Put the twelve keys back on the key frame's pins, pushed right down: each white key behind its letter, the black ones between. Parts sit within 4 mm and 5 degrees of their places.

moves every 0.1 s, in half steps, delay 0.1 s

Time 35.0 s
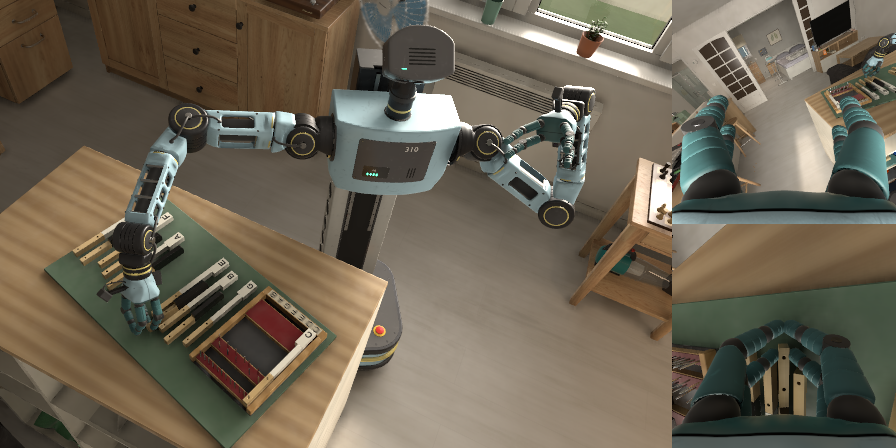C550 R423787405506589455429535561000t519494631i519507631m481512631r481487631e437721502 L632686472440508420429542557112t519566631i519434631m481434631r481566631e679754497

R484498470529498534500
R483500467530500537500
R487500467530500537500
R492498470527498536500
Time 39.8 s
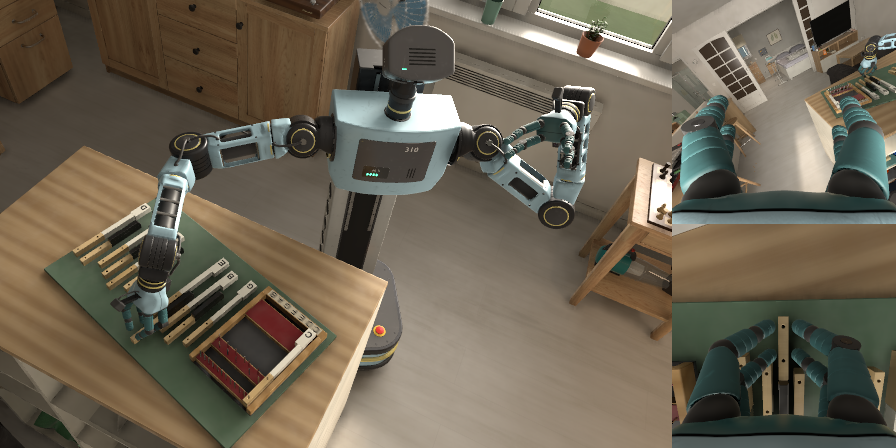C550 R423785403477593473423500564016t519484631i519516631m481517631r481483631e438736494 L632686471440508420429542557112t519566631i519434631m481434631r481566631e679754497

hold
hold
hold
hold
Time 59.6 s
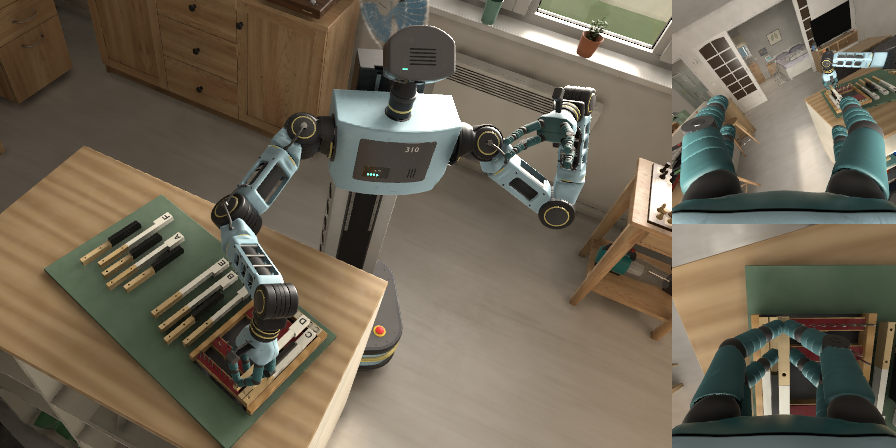C550 R485773372477594473422499563000t519493630i519506630m481511631r481488631e470744455 L632686471440508420429542557112t519566631i519434631m481434631r481566631e679754496

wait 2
R501502504
R501506504
R501512504
R499514504
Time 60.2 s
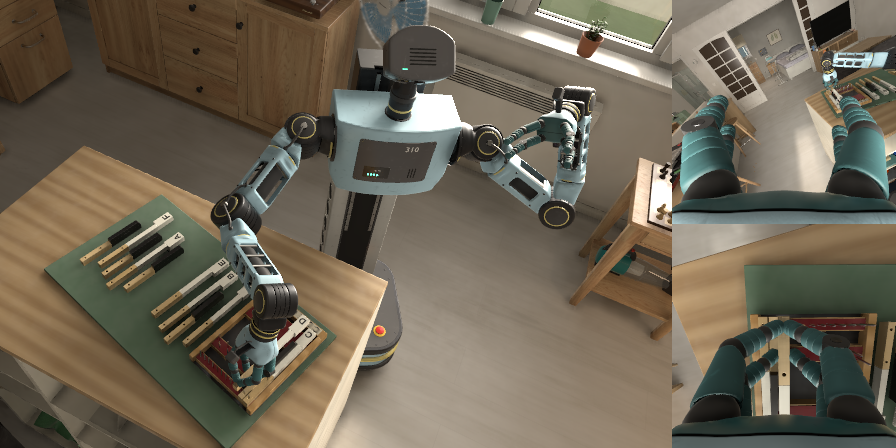C550 R485773373477593473422499563000t519493630i519506630m481511631r481488631e470745455 L632686471440508420429542557112t519566631i519434631m481434631r481566631e679754496

R499516504
R497516503
R499516504497500501500
R499514504497500503500
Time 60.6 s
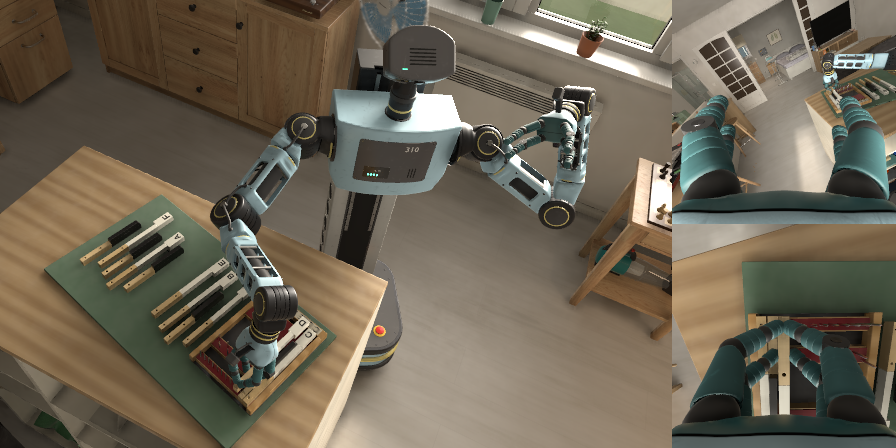C550 R485776373477593473422499563000t519493630i519506630m481511631r481488631e470746456 L632686471440508420429542557112t519566631i519434631m481434631r481566631e679754496

hold
hold
R499502504
hold
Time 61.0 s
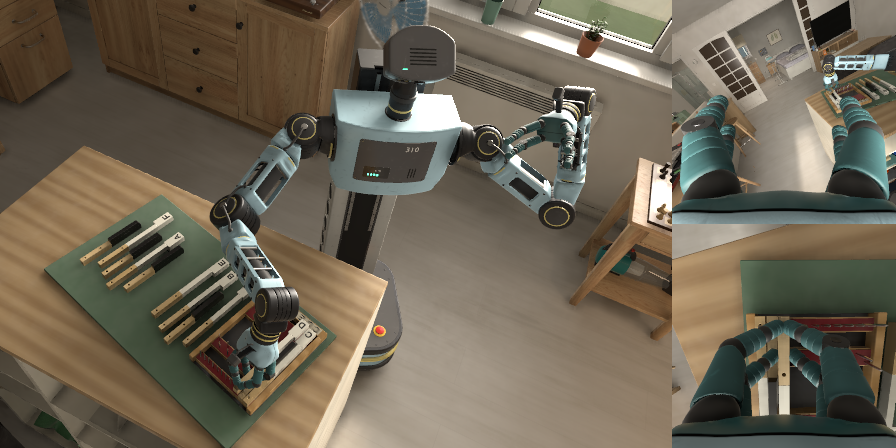C550 R485778373475593472422498563000t519493630i519506630m481511631r481488631e469747456 L632686471440508420429542557112t519566631i519434631m481434631r481566631e679754496

Rt499516491i500474483m500473484r500527485
Rt499518490i500471480m500470481r500530482
R499500504499500502500t500514492i500476485m500475486r500524487
R499500504497500501500t500505498i500491496m500491497r500509497
R499502504497500503500t500499500i500501500m500501500r500499500
Rt500497500i500504500m500503500r500497500
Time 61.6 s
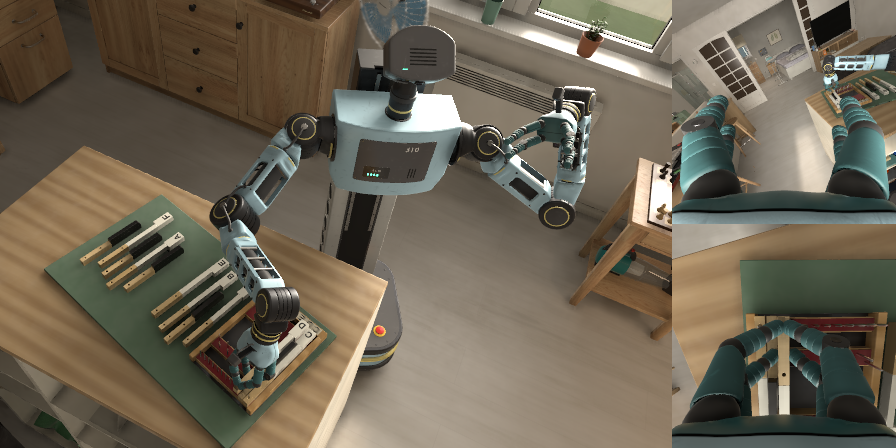C550 R485778373475593472422498563000t519493630i519506630m481511631r481488631e469747457 L632686471440508420429542557112t519566631i519434631m481434631r481566631e679754496

Rt500495500i500506500m500505500r500495500
Rt500493500i500508500m500506499r500494499
R499498502t500493501r500494500
R499488502t500496501i500505501m500501500r500494501
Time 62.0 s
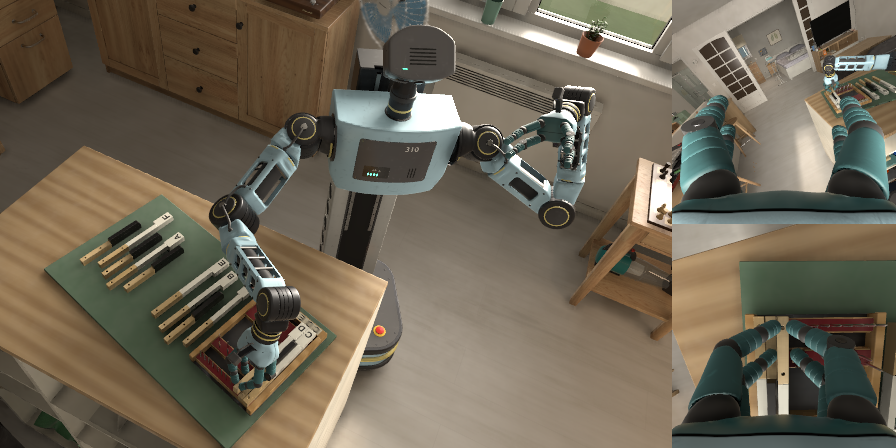C550 R485778373474592471423498563007t519488630i519511630m481516631r481484630e469747457 L632686472440508420429542557112t519566631i519434631m481434631r481566631e679754496

R497476503m500499500r500494501
R483476507501500496500r500496501
R468486509502498492500i500501500r500502500
R468504509r500505500
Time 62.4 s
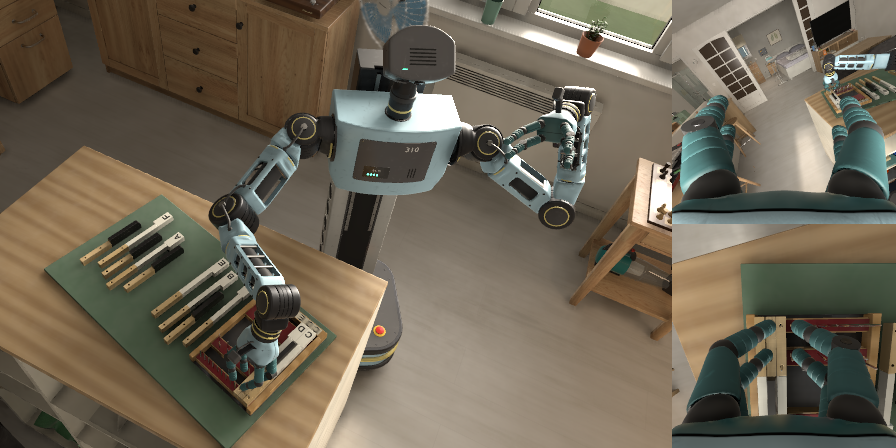C550 R485776373474592471422498563015t519484631i519515631m481517631r481479631e468746457 L632686471440508420429542557112t519566631i519434631m481434631r481566631e679754496

R479518506502500494500
R491520503
R497516501r500502500
R499510502
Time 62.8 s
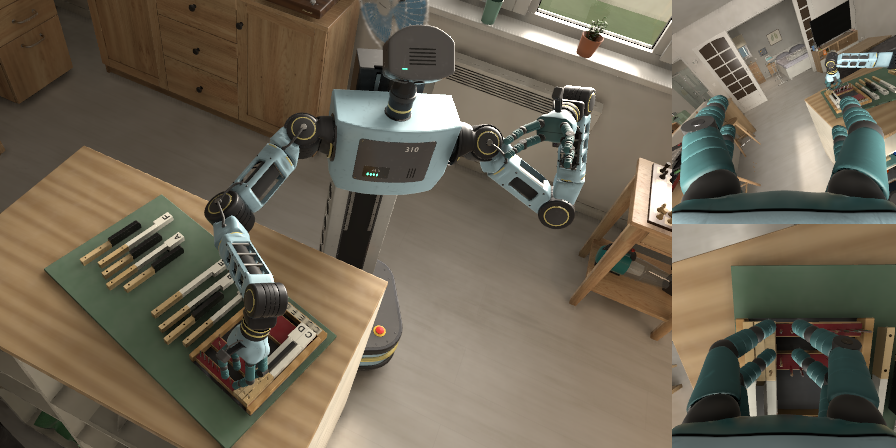C550 R480777374477593472422500563016t519484631i519516631m481517631r481483631e466746458 L632686472440508420429542557112t519566631i519434631m481434631r481566631e679754496

hold
hold
hold
R496484507496498505500
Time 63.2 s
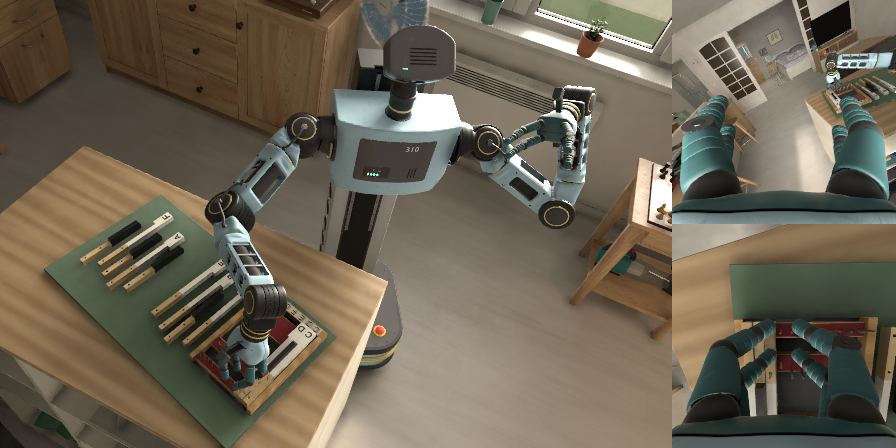C550 R480778374478593472422500563016t519484631i519516631m481517631r481484631e466747459 L632686472440508420429542557112t519566631i519434631m481434631r481566631e679754496

R490468514491498510500
R467458534483500514500
R441460555478500516500
R416474574478500518500
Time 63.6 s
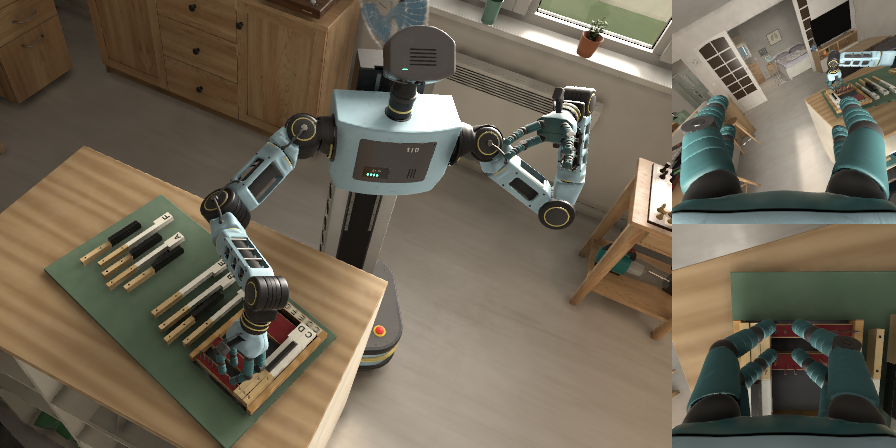C550 R478774376473590467422500563016t519484631i519516631m481517631r481484631e463746461 L632686471440508420429542557112t519566631i519434631m481434631r481566631e679754496

R400486586478500518500
R392494590480500517500
R391496594480500517500
R391496594483500514500
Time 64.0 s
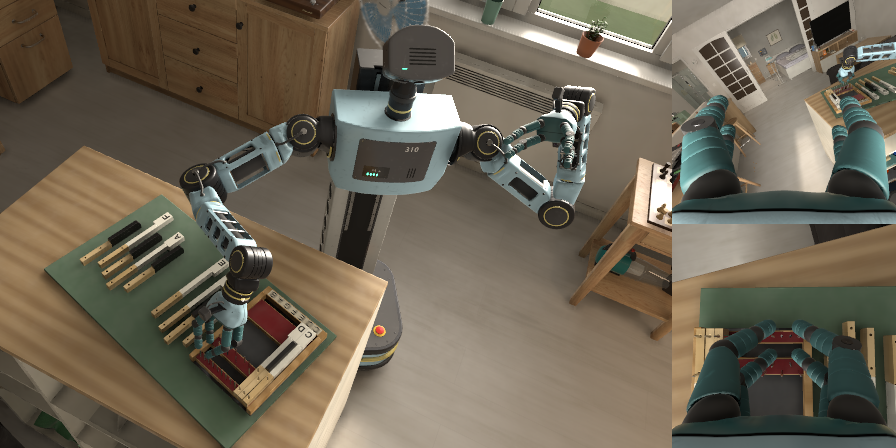C550 R465772387466583457422501563016t519484631i519516631m481517631r481484631e448744476 L632686472440508420429542557112t519566631i519434631m481434631r481566631e679754496

R393496595488500511500
R394496593494500506500
R392498590
R391498590
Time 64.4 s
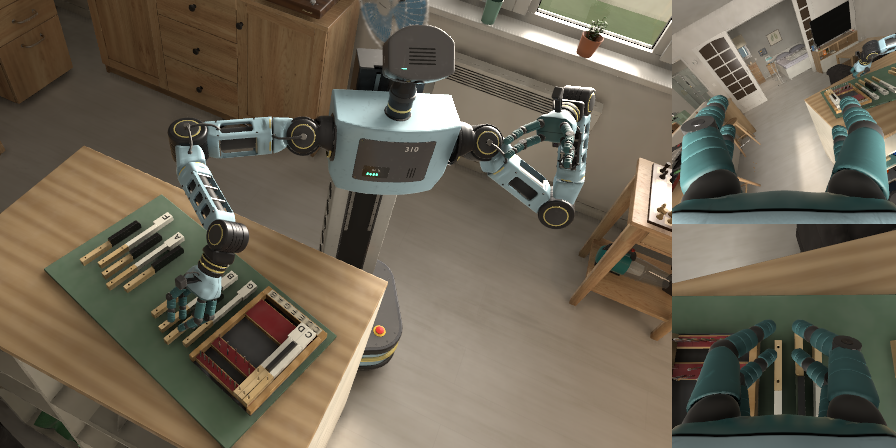C550 R448771401460577450422501563016t519484631i519516631m481517631r481484631e437729498 L632686472440508420429542557112t519566631i519434631m481434631r481566631e679754496

R389498589
R389496589503500497500
R389496589506502495500
R387496588511502493500
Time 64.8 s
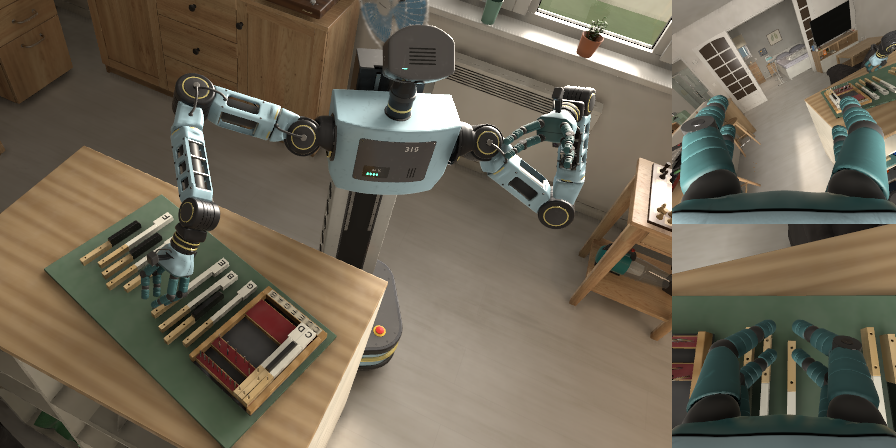C550 R428771416461577450422500562016t519484631i519516631m481517631r481484631e438709515 L632686471440508420429542557112t519566631i519434631m481434631r481566631e679754496

R387498588514502490500
R385500588514500488500e519476548
R385500586514500488500e513492540
R387498586516500488500e505506531
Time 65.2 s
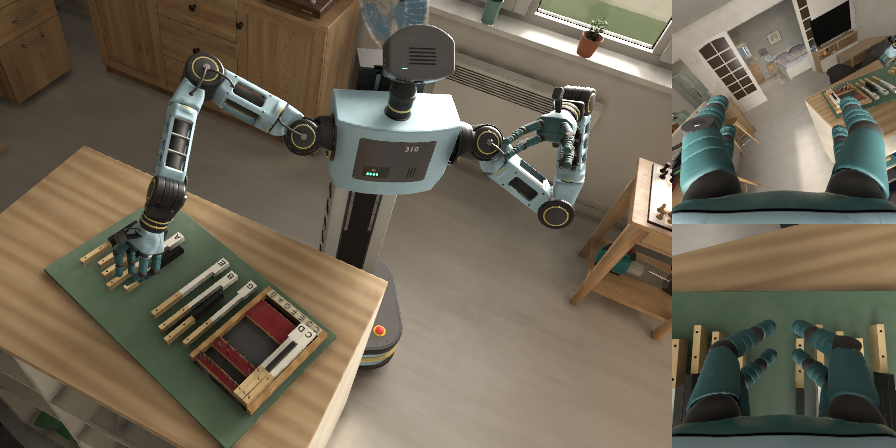C550 R411772430465582456422500563016t519484631i519516631m481517631r481484631e442700524 L632686471440508420429542557112t519566631i519434631m481434631r481566631e679754496

R388500585516500488500
R390508583517500486500
R395520581519500487500
R410530568517500486500
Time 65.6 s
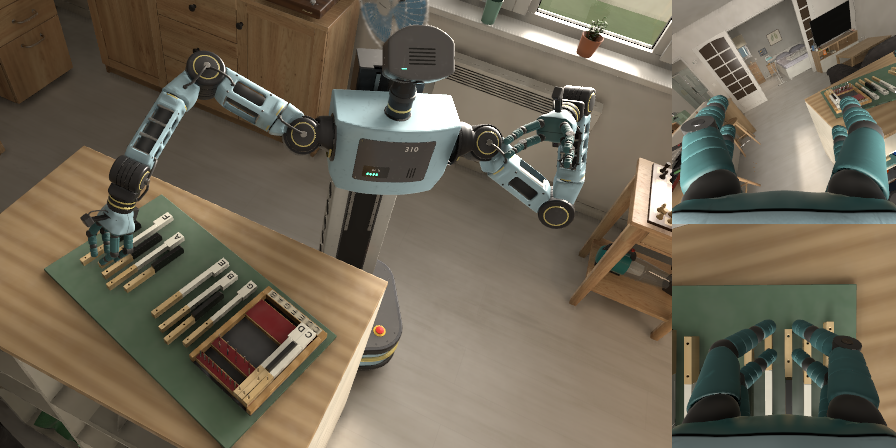C550 R393772443471588463422501563016t519484631i519516631m481517631r481484631e443702529 L632686472440508420429542557112t519566631i519434631m481434631r481566631e679754497

R426536557516500488500
R447532542513500492500
R464526529510500495500
R480520517
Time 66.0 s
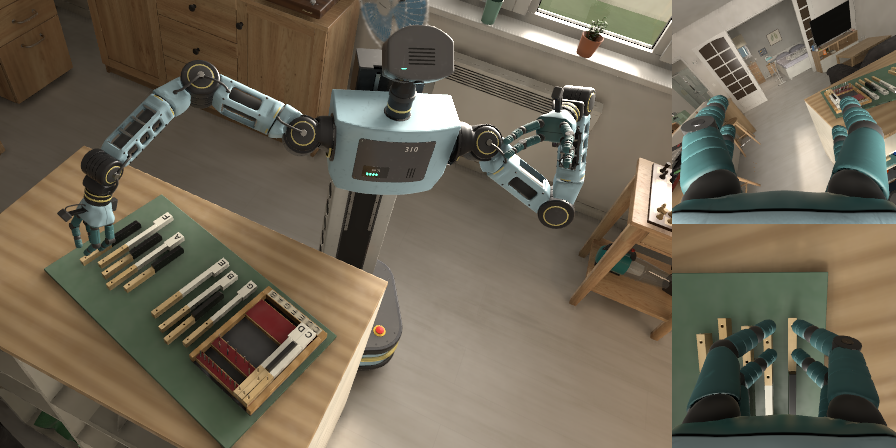C550 R381778452477593470422501562016t519484631i519516631m481517631r481484631e440707527 L631686472440508420429542557112t519566631i519434631m481434631r481566631e679754496

R491516510
hold
hold
hold
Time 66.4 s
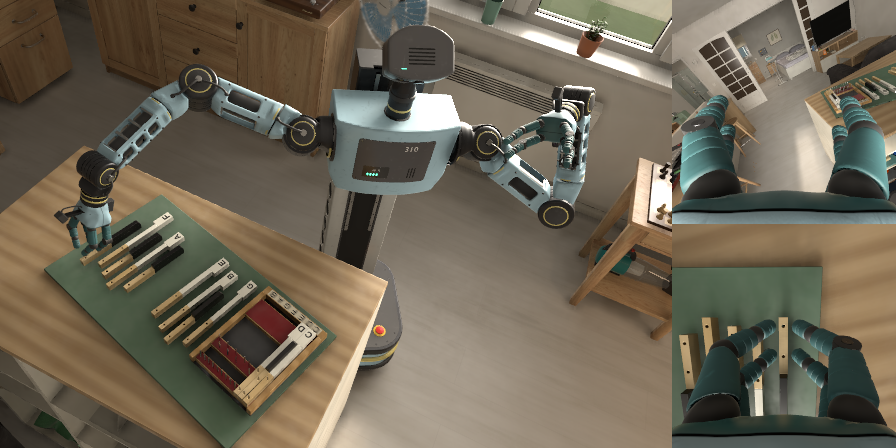C550 R379781453478593472422500562016t519484631i519516631m481517631r481484631e439709525 L631686472440508420429542557112t519566631i519434631m481434631r481566631e679754497

hold
hold
hold
R502498501
R504498501
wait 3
R502510501
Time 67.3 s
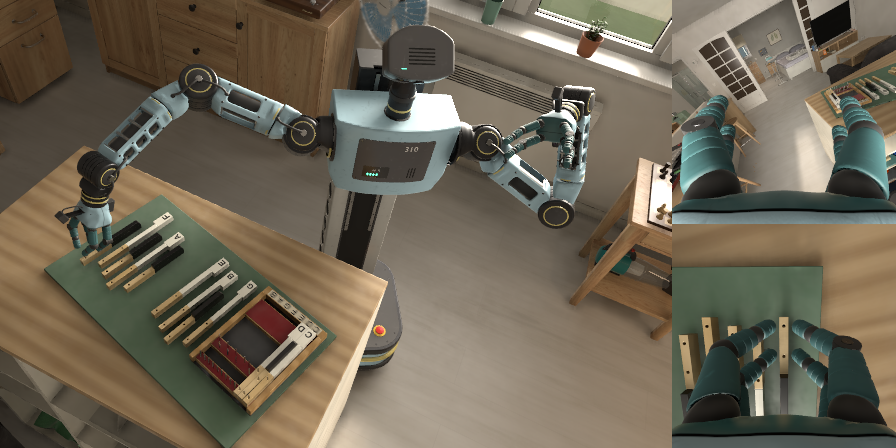C550 R380781453478593472422500563016t519484631i519516631m481517631r481484631e439709525 L631686472440508420429542557112t519566631i519434631m481434631r481566631e679754497

R504520501
R504528501
R501530503
R501528503
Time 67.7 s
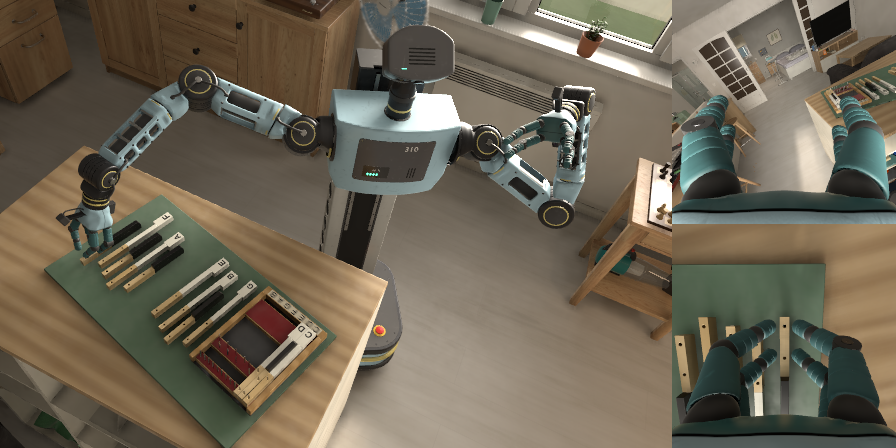C550 R380782453478593472422500563016t519484631i519516631m481517631r481484631e439709525 L632686472440508420429542557112t519566631i519434631m481434631r481566631e679754497

R501522503
R502514501
hold
R502502501
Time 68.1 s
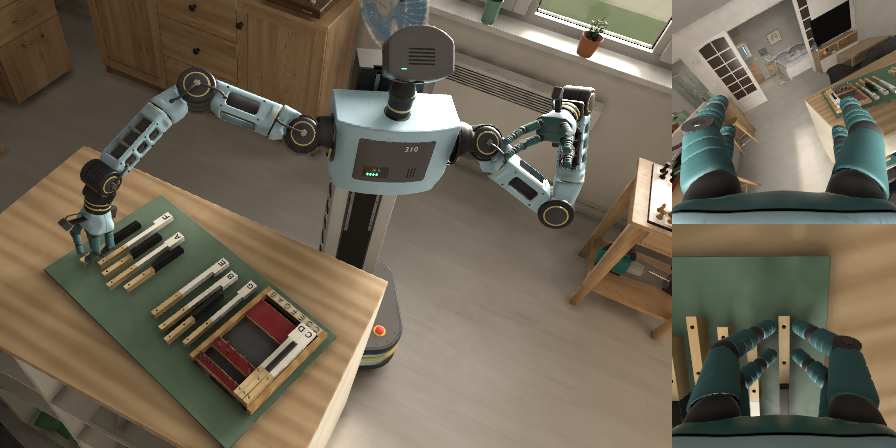C550 R380787453478593472422500563016t519484631i519516631m481517631r481484631e439710524 L631686471440508420429542557112t519566631i519434631m481434631r481566631e679754497

hold
hold
hold
Rt500505500i500495500m500495500r500505500
R501500503
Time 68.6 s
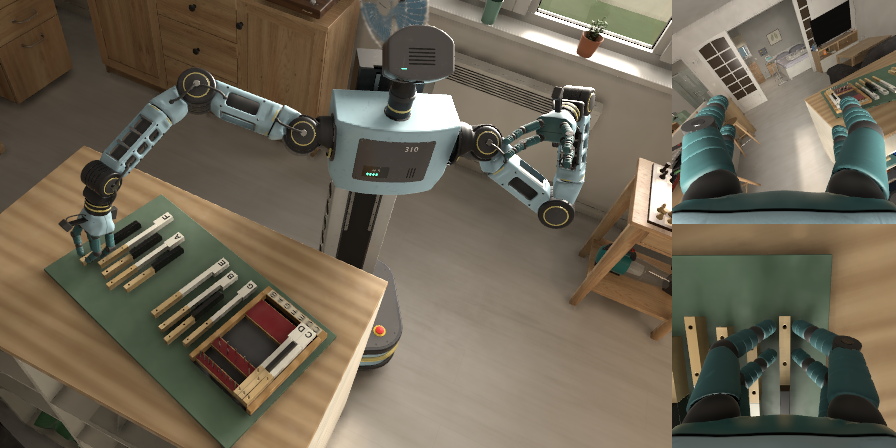C550 R380788453478593472422500563016t519484631i519516631m481517631r481484631e439710524 L631686472440508420429542557112t519566631i519434631m481434631r481566631e679754497

Rt500505500i500495500m500495500r500505500
Rt500505500i500495500m500499500r500501500
Rt500505500i500495500m500501500r500500499
Rt500505500i500495500
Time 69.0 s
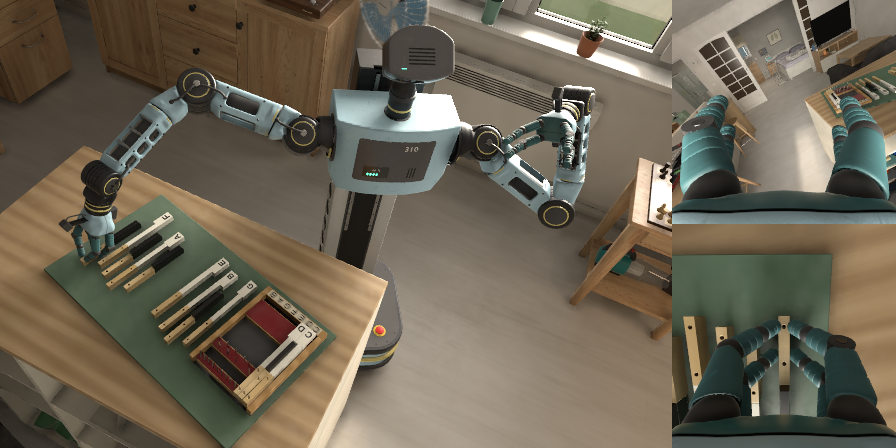C550 R380788453478593472422500563004t519490631i519511631m481513631r481487632e439710524 L632686472440508420429542557112t519566631i519434631m481434631r481566631e679754497

Rt500504500i500495500
Rt500507496i500488494m500486494r500514495
Rt500515491i500477486m500474487r500526488
Rt500520486i500469477m500466479r500533480
